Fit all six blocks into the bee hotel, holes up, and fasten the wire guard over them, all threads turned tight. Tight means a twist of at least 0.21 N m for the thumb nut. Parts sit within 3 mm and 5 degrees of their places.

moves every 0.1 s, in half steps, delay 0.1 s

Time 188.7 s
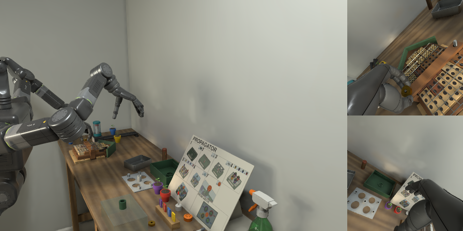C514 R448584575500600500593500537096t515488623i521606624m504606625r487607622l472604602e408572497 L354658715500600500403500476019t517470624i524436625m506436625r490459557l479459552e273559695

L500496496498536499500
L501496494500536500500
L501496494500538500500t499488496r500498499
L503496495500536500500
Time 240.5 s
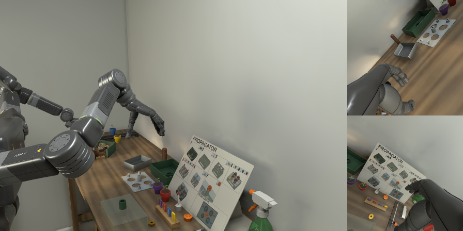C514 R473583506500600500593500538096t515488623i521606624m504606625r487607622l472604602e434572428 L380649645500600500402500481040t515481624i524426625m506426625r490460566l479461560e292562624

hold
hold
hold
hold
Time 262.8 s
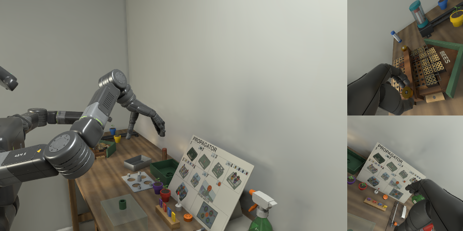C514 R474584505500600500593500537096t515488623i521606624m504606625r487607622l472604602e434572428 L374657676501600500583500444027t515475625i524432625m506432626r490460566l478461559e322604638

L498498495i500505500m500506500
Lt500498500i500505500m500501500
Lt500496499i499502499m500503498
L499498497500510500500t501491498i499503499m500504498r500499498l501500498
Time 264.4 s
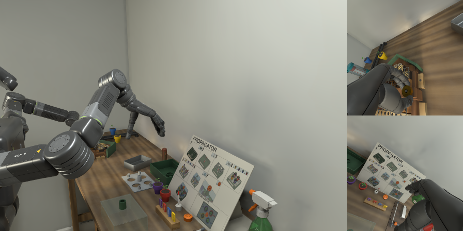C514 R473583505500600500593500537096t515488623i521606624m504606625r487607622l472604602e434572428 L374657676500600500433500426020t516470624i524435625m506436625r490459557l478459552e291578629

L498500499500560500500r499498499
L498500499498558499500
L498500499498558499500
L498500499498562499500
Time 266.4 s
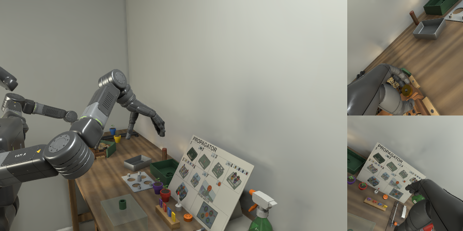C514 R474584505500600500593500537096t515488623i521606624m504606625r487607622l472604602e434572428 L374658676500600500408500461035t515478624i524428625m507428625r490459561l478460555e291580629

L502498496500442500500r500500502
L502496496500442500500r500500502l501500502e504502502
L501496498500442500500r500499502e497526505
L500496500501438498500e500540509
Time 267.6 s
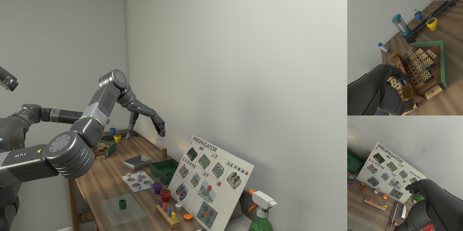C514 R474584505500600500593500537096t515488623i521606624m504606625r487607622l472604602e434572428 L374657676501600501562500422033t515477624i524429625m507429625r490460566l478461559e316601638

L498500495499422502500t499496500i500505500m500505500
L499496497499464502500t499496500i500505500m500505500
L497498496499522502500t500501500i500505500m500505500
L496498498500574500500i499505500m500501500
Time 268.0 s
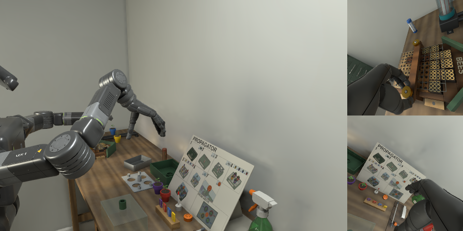C514 R474584506500600500593500537096t515488623i521606624m504606625r487607622l472604602e434572428 L375658676500600500589500455023t515473625i524435625m507435625r490460566l478461559e324605638

L496498498500608500500t501495499i499502499m500502499
L499498497498622499500t501489498i499503499m500504498r500500497l501499498
L500496496498622499500t500484496i499504498m499506497
L497496496498622499500t499486496i499505498r500500497l501500497e408428473
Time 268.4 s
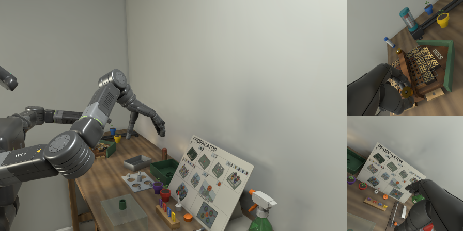C514 R474584505500600500593500537096t515488623i521606624m504606625r487607622l472604602e434572428 L375658676500600500539500408020t517472624i524437625m507437625r490460565l479461558e306593636

L497498496501622498500i499506498m500506498r500500497l500500498
L496498498499622497500t498488497r500500497l500500498
L496496498499608497500r500500497l500500498
L496496498498588499500r500500497l501499498
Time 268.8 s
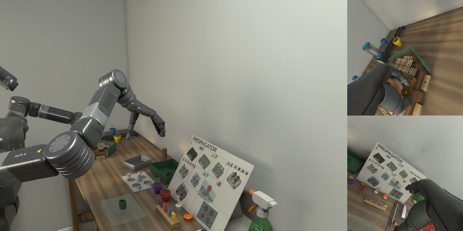C514 R474584505500600500593500537096t515488623i521606624m504606625r487607622l472604602e434572428 L375658676499600500460499408019t517471624i524437625m507436625r490460561l479460555e293582631

L496498498501572498500
L496498498501564498500t497489497m499508497r500499497l500499498
L496496500501562498500
L497496501500560500500
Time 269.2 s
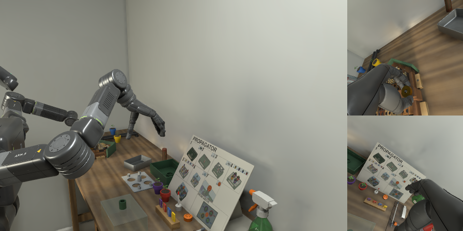C514 R474584505500600500593500537096t515488623i521606624m504606625r487607622l472604602e434572428 L375658676500600500422500438019t516471624i524437625m506436625r490459558l479459553e291579629

L497496501500560500500r500499499l500499498
L497496501498560499500
L497496501498568499500
L497496501498578499500r499499499
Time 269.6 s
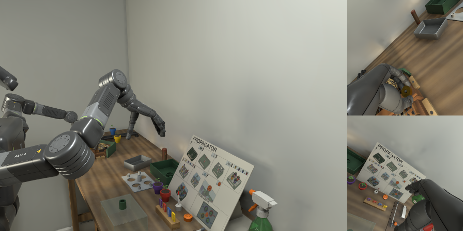C514 R474584505500600500593500537096t515488623i521606624m504606625r487607622l472604602e434572428 L375658676500600500404500473019t516471624i524437625m506436625r490459557l478458551e291584630

L499496502500590500500
L500496500500602500500
L500496500498608499500t498492498i500505499m500506498r500499500
L500494500498580499500t499497499i500502499m500502499r501500500
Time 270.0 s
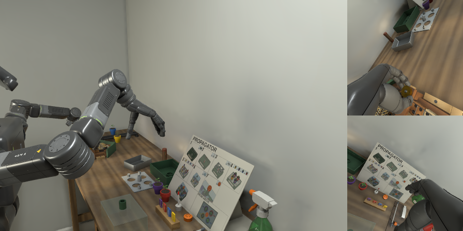C514 R474583505500600500593500537096t515488623i521606624m504606625r487607622l472604602e434572428 L374658676499600501406499534019t516471624i524437625m506436625r490458556l478458551e303593635

L500494500498534499500t500501500i500499500m500499500r500501500
L498496499500468500500t500501500i499498500m500498500
L498496499500416500500t499501500i500498500m500498500
L497496496500396500500t499502500i500498500m500498500
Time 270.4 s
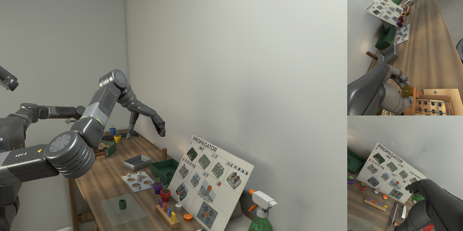C514 R474584506500600500593500537096t515488623i521606624m504606625r487607622l472604602e434572428 L375658676500600500413500550023t516473624i524435625m506434625r490458556l478458551e305594636

L497496496500400500500t500505500i500495500m500495500r500500501l500501501
L499496497500410500500t500506500i499494500m500495500r500500504l501503503
L503496499501424498500r500499505l500501504
L503496499501434498500i500498500r500501506l500501503
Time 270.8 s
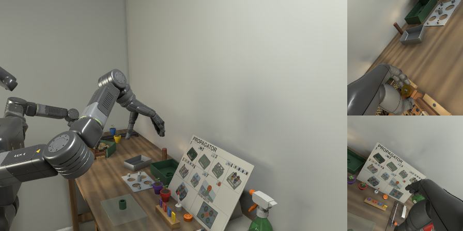C514 R473583505500600500593500537096t515488623i521606624m504606625r487607622l472604602e434572428 L374658676499600500402499480034t516478624i523428625m506429625r490459559l478460553e291583630

L501498498500440500500r500500504l501501505
L500498496500442500500l501501504
L502498496500444500500r500500502l501500504
L502498496500442500500r500500502e502500501
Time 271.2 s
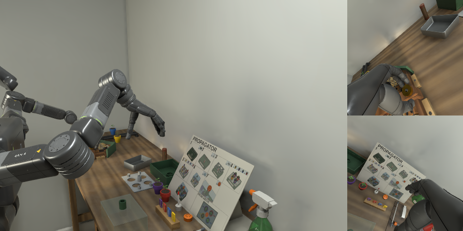C514 R474584505500600500593500537096t515488623i521606624m504606625r487607622l472604602e434572428 L374658676499600500417500444036t515479624i524427625m506428625r490459564l479461558e292575629

L500496500500440500500l500500501e494526503
L502496501501438498500r500501501e496540507
L502496501500422500500r500501501
L501498498502402501500
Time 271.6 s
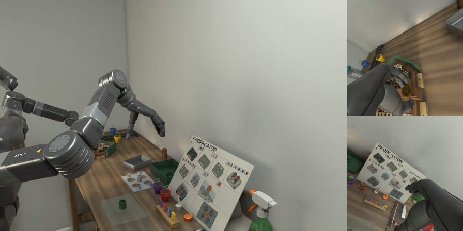C514 R474583505500600500593500537096t515488623i521606624m504606625r487607622l472604602e434572428 L374658676500600499445500416036t515479624i524427625m506428625r490459566l479461559e292581630

L501496498502386501500
L503498499502378501500
L502498501500376500500
L501500498499376502500t500499500i500501500m500501500
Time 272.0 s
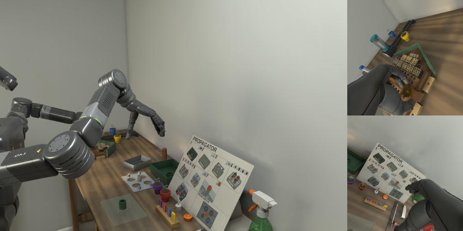C514 R474583505500600500593500537096t515488623i521606624m504606625r487607622l472604602e434572428 L374657676501600500507500400036t515479624i524427625m506428625r490460566l479461559e301589634

L499498497499376502500t500495500i500505500m500505500
L500498496499378502500i500505500
L499498493499410502500t499496500i500505500m500505500
L498500495499454502500t499496500i500505500m500505500
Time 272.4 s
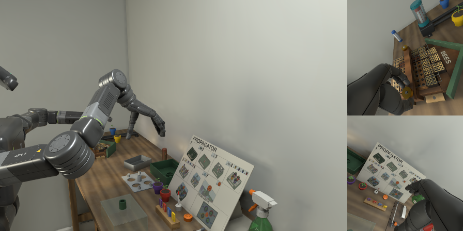C514 R474584505500600500593500537096t515488623i521606624m504606625r487607622l472604602e434572428 L375657676501600500578499437029t516476624i524431625m506432625r490460566l479461559e319602638

L497498496t500496500i500505500m500505500
Lt500496500i500505500m500506500
L499498497500500500500t500501500i500506500m500500499
L499498497t500496499i500502499m500502498
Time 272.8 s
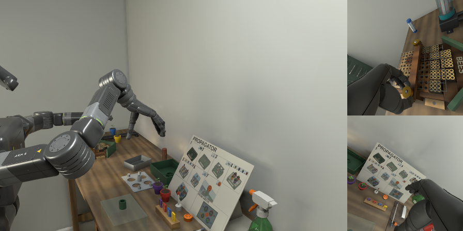C514 R474584505500600500593500537096t515488623i521606624m504606625r487607622l472604602e434572428 L374657676500600500589500454022t515473625i524436626m506436626r490460566l479461559e323605638

L499498497500514500500t501490498i499503499m500504498r500500498l500500498
L499500497500554500500t501488497i499503498m500506498r500500497l501500497
L498500499500594500500t500490498m500505499r500500497
L496500498500618500500i499504499r500500497l501499497
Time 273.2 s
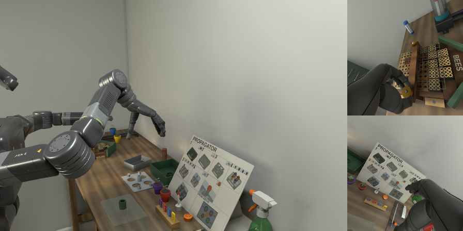C514 R474584505500600500593500537096t515488623i521606624m504606625r487607622l472604602e434572428 L375658676500600500577500436020t516472624i524437625m506436625r490460564l479461557e317601638

L496498498500620500500i499505499r500500497
L496500498500622500500t500488497m500506498r500500497l500500498e406426477
L497500496498620499500t499487496i499506498r500500497l500500498
L497500496498622499500l500500498
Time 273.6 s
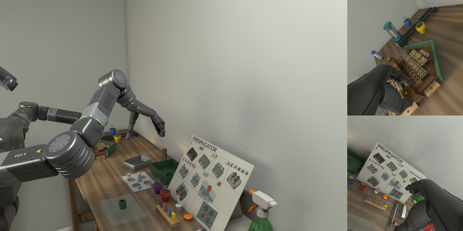C514 R474584505500600500593500537096t515488623i521606624m504606625r487607622l472604602e434572428 L375658676499600500508500400020t516472625i523438625m506437625r490460560l479460554e300588634

L497500496498616499500r500499497l500499498
L496500498499598497500l500499498
L496500498499578497500
L496500498500566500500
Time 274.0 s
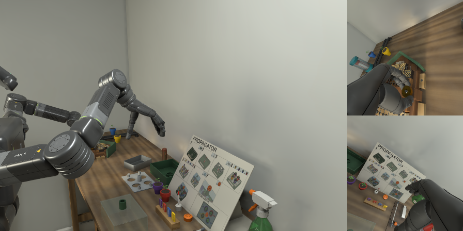C514 R474583505500600500593500537096t515488623i521606624m504606625r487607622l472604602e434572428 L375658676499600500445499416019t516471624i524437625m506436625r490459557l479460552e292580630

L496500498500562500500t498489497r500499499l500499499
L498500499500560500500
L497500501498560499500
L497500501498560499500m500507497r499498499
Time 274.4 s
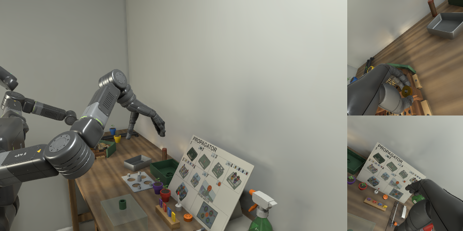C514 R474584505500600500593500537096t515488623i521606624m504606625r487607622l472604602e434572428 L375658676499600500413500451019t516471624i524437625m506436625r490458556l478458551e291580629

L498500499498564499500
L498500499500574500500
L498498499500584500500
L498498499498598499500
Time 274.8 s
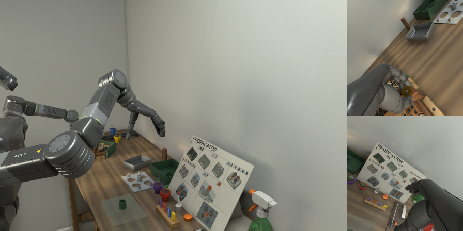C514 R474584505500600500593500537096t515488623i521606624m504606625r487607622l472604602e434572428 L374658676500600501400500494019t516471624i524437625m506436625r490457556l478458551e294587632

L500498500498608499500m500507498
L500496500498594499500t499495499i500503499m500504499
L501496498500556500500t501500500i500499500m500501500
L499498497499494502500t500501500m500499500
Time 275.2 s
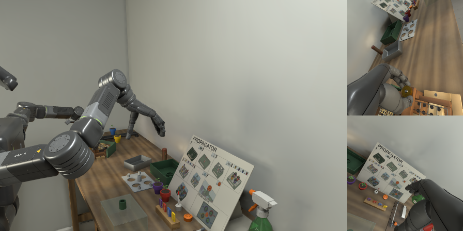C514 R474584505500600500593500537096t515488623i521606624m504606625r487607622l472604602e434572428 L374658676501600500416500554020t516471624i524436625m506436625r490457556l478458551e307594636

L499498497499432502500t499501500i500498500m500498500
L496498498500398500500t499502500i500498500m500497500
L496496498500396500500t500503500i500497500m500497500
L497496496500404500500t500505500i499493500m500494500r500501502l500501501
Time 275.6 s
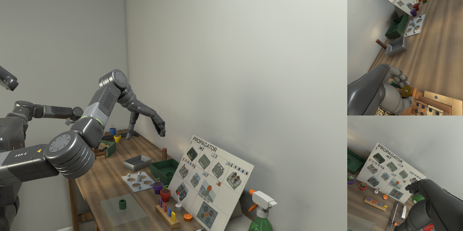C514 R474583505500600500593500537096t515488623i521606624m504606625r487607622l472604602e434572428 L374658676499600500401499515025t516473624i524433626m506433626r490457556l478458551e295588632

L501496498500418500500i499493500r500502506l501502505
L504496497501432498500t499503500i500496500r500502504l500501504
L503498499501440498500i501500500r500503504l501501506
L501498498500442500500i500501500r500501505
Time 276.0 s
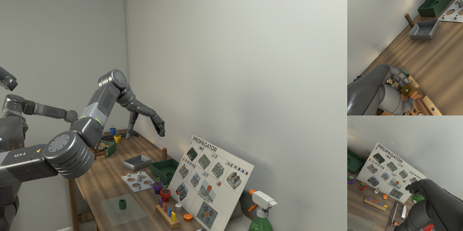C514 R474583505500600500593500537096t515488623i521606624m504606625r487607622l472604602e434572428 L374658676499600500407499464036t515478624i524426626m506427626r490459560l478460555e291580629

L499498497500442500500l501501504
L500496496500442500500r500499503l500500502
L502496496501442498500e499510502
L503496499501442498500r500500501e497530505
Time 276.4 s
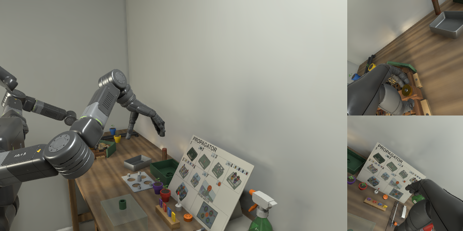C514 R474583505500600500593500537096t515488623i521606624m504606625r487607622l472604602e434572428 L374658675499600500427499432036t515478624i523427626m506427626r490460565l478461559e293575629

L502498501500434500500e503544511
L500498500500412500500
L502496501502390501500
L503496499502378501500
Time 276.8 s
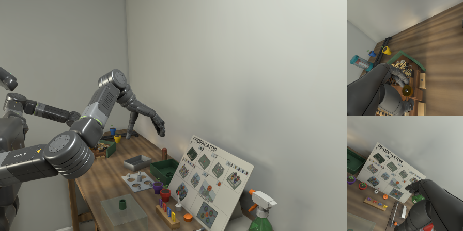C514 R473583505500600500593500537096t515488623i521606624m504606625r487607622l472604602e434572428 L374658676500600499469500405036t515478624i523427626m506427626r490460566l478461559e296584632

L501498498502374501500
L501498498499374502500
L500500496499374502500t500496500i500505500m500505500
L500500496499374502500t500495500i500506500m500506500
